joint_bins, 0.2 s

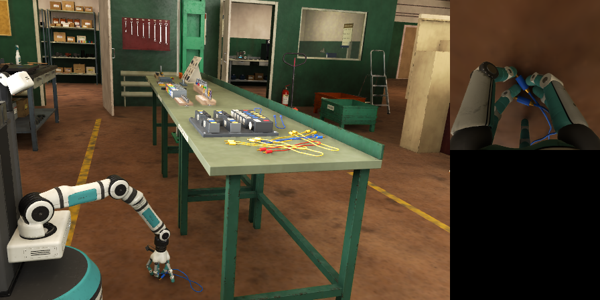R joints -25 80 67 4 36 33, 593 258 16, -7 2 -100, 97 -21 -8, 92, tips 0 -37 147, 15 -4 147, 14 18 147, -60 83 140, -15 -5 147. Torso joints 94. Base. Camera 419 -1627 1259, 26 93 -26, 97 -26 4

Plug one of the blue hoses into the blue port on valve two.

128 128 128 128 128 128 161 128 127 128 127 128 127 128 128 127 128 128 128 130 129 127 128 128 128 128
